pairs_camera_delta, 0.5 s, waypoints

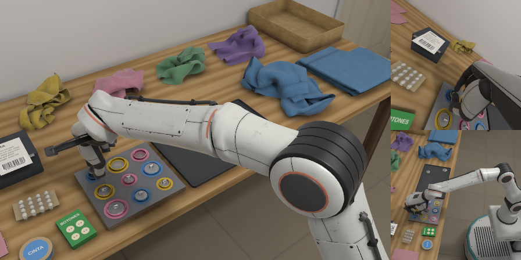R -260 100 967, -1 76 65, -49 -57 66, 0, tips 25 52 154, 26 80 157, 9 63 91, -15 60 82, -31 59 74. Camera 1529, 2 -76 -65

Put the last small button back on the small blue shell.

position x=+0 y=+13 z=+10 thumb thumb_x=+0 thumb_y=+3 thumb_z=-1 index index_x=+1 index_y=-5 index_z=-3 middle middle_x=+0 middle_y=+0 middle_z=+0 ring ring_x=+0 ring_y=+0 ring_z=+0 little little_x=+1 little_y=+0 little_z=+0
